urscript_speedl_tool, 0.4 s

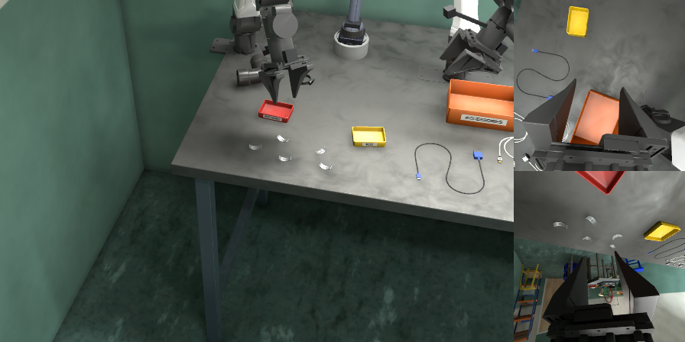R 67 1046 1395, 23 85 -47, 89 1 45, 50. L 465 1000 1469, -49 87 -8, 5 12 99, 75. Camera 1164, 0 68 73, 100 0 0

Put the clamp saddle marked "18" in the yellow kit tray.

speedl(in_tool([-0.133, 0.101, 0.148, -0.12, 0.16, -0.31]), a=5) # right
rq_move(85) # right
speedl(in_tool([0.000, 0.000, 0.000, 0.00, 0.00, 0.00]), a=5) # left
rq_move(0) # left
